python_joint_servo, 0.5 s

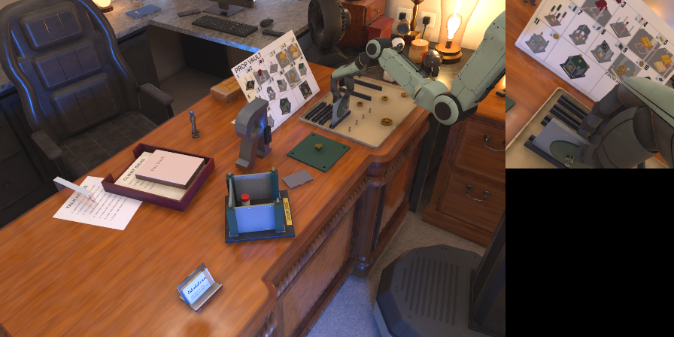R joints 37 13 94 13 -73 -21, 574 -299 113, 0 0 -100, 96 -28 0, 2, tips 19 44 148, 31 65 150, 8 65 150, -13 50 68. Torso joints 727. Base. Camera 272 1117 983, 35 -68 -65, -91 -40 -8
arm.servo_j([0.649, 0.232, 1.648, 0.219, -1.273, -0.362])
arm.gripper.move(0.002)
arm.move_thumb(0.019, 0.044, 0.148)
arm.move_index(0.031, 0.065, 0.150)
arm.move_middle(0.008, 0.065, 0.150)
arm.move_ring(-0.013, 0.050, 0.068)
torso.move(0.727)
base.move(0.000, 0.000, 0.000)

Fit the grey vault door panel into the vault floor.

arm.servo_j([0.645, 0.274, 1.785, 0.209, -1.447, -0.319])
arm.gripper.move(0.000)
arm.move_thumb(0.022, 0.070, 0.138)
arm.move_index(0.028, 0.053, 0.145)
arm.move_middle(0.007, 0.051, 0.143)
arm.move_ring(-0.014, 0.051, 0.068)
